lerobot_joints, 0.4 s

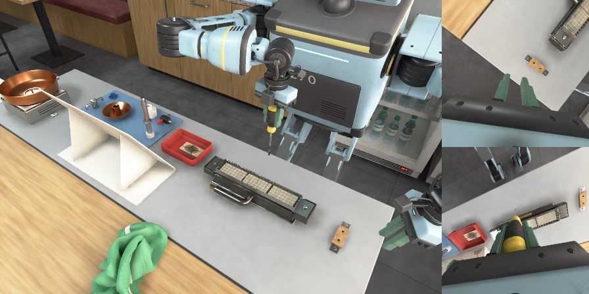R joints 120 23 -88 130 98 -89 117, 305 -50 231, 0 1 -100, 16 99 1, 29. L joints 86 75 -68 112 -86 70 -30, 460 343 151, 16 -34 -93, -90 -44 1, 24. Torso joints 440. Base. Camera 1005 264 802, -60 -44 -67, -58 82 -1
{"right_j1.pos": 120.2, "right_j2.pos": 23.0, "right_j3.pos": -87.6, "right_j4.pos": 130.3, "right_j5.pos": 98.3, "right_j6.pos": -89.1, "right_j7.pos": 116.8, "right_grip.pos": 26, "left_j1.pos": 86.3, "left_j2.pos": 75.1, "left_j3.pos": -68.2, "left_j4.pos": 111.6, "left_j5.pos": -86.2, "left_j6.pos": 69.9, "left_j7.pos": -30.4, "left_grip.pos": 21, "t1.pos": 439.5, "forward.pos": 0.0, "left.pos": 0.0, "turn_left.pos": 0.0}

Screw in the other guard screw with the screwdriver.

{"right_j1.pos": 119.5, "right_j2.pos": 21.9, "right_j3.pos": -87.2, "right_j4.pos": 128.7, "right_j5.pos": 98.0, "right_j6.pos": -89.6, "right_j7.pos": 107.3, "right_grip.pos": 0, "left_j1.pos": 86.4, "left_j2.pos": 75.0, "left_j3.pos": -68.3, "left_j4.pos": 111.6, "left_j5.pos": -86.2, "left_j6.pos": 69.9, "left_j7.pos": -30.4, "left_grip.pos": 21, "t1.pos": 439.6, "forward.pos": 0.0, "left.pos": -0.5, "turn_left.pos": 0.0}
